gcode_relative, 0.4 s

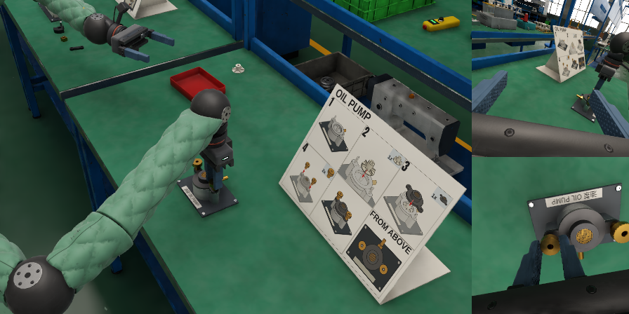R 831 -408 79, 0 0 -100, -21 98 0, 25. L 814 6 229, 65 -76 -7, -76 -65 5, 110. Camera 535 -1366 966, 27 73 -63, 94 -35 -1

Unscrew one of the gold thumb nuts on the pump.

T1 G91 G1 X0.3 Y0.1 Z0.2 A0.0 B0.1 C0.5 S39.6
